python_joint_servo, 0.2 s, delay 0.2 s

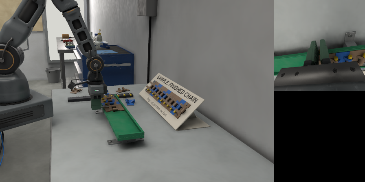R joints 33 26 131 0 23 -4, 339 -178 69, 0 0 -100, 49 87 0, 8. Torso joints 584. Base. Camera -300 -1019 459, 70 65 -29, 69 -72 2
arm.servo_j([0.570, 0.451, 2.295, 0.008, 0.400, -0.067])
arm.gripper.move(0.008)
torso.move(0.584)
base.move(0.000, 0.000, 0.000)

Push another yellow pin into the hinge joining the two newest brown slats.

arm.servo_j([0.566, 0.494, 2.208, 0.007, 0.445, -0.061])
arm.gripper.move(0.000)
